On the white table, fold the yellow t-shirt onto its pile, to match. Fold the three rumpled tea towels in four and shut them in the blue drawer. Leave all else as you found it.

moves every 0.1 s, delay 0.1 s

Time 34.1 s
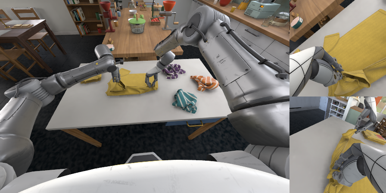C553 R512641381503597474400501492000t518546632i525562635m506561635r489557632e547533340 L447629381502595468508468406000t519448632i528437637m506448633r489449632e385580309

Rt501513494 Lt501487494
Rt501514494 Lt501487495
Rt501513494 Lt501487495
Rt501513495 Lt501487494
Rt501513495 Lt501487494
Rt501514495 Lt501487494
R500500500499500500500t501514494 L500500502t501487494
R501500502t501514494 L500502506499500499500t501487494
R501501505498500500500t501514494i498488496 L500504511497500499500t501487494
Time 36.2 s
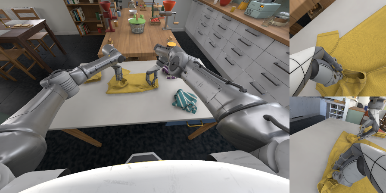C553 R513646391503592460400500492000t518546632i524562635m506560635r489556632e539572337 L446644401505586450507450414000t519448632i528438637m506448633r489449632e412580322

Rt501514494 Lt501487494
Rt501514494 Lt501487494
Rt501514494 L500499498t501487494
Rt501514494 Lt501487494
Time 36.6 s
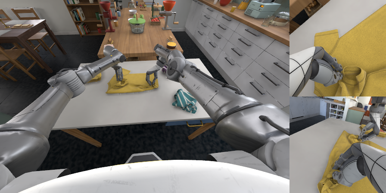C553 R513646391503592460400500492000t518546632i524562635m506560635r489556632e539572337 L446646403505586449507449415000t519448632i528438637m506448633r489449632e414580323

Rt501514494 Lt501487494
Rt501514494 Lt501487494
Rt501514494 Lt501487494
Rt501514494 Lt501487494
Rt501514494 Lt501487494
Rt501514494 Lt501487494
Rt501514494e502495501 L501499497t501487494
R501498492501500500500t501514494 L501500496t501487494
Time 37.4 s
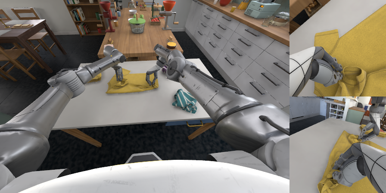C553 R513646391503592460400500492000t518546632i524562635m506560634r489556632e539571337 L446647403505586449507449414000t519448632i528438637m506448633r489449632e414580323

R502499490502500500500t501514494 L500500494t501487494
R504499489503500500500t501514494 L500501493t501487494
R504500490503500500500t501514494 L500502492t501487495
R504500491503500500500t501514494 L500502492500500501500t501487495
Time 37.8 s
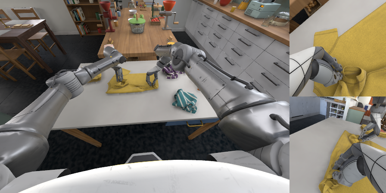C553 R514646389503593462400500492000t518546632i524562635m506560634r489556632e544556340 L447647401505586449507449414000t519448632i528438637m506448633r489449632e412581322

R503501492503500500500t501514494 L500501493t501487494
R502501494t501514494 L501500495t501487494
R501500495501500500500t501514494 L501500496t501487494
Rt501514494 Lt501487494
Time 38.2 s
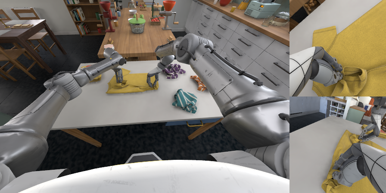C553 R515647387503594465400500492000t518546632i524562635m506560634r489556632e546551341 L447648399504586449507449414000t519448632i528438637m506448633r489449632e410582321

Rt501514494 Lt501487494
Rt501514494 Lt501487494
Rt501514494 Lt501487494
Rt501514494 Lt501487494
Rt501514494 Lt501487494
Rt501514494 L500498498t501487494
Rt501514494 Lt501487494
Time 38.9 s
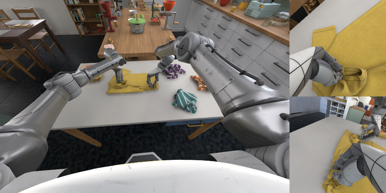C553 R515647386503594466400500492000t518546632i524562635m506560634r489556632e546551341 L447648398504586449507449414000t519448632i528438637m506448633r489449632e410582321

Rt501514494 L500499498t501487494
Rt501514494 Lt501487494
Rt501514494 Lt501487494
Rt501514495 Lt501487495
R501499498t500507497i499494497m501500499r500505500 L500499499t500494497i496512496m500496501r499495500
R502499498t498491501i500506500m501510501r500515500 L500499500t497510501i497500498m500491501r499486501
R503499499t496479502i501515500m500515501r500520500 L500499501t496522502i498490499m500485502r500481500
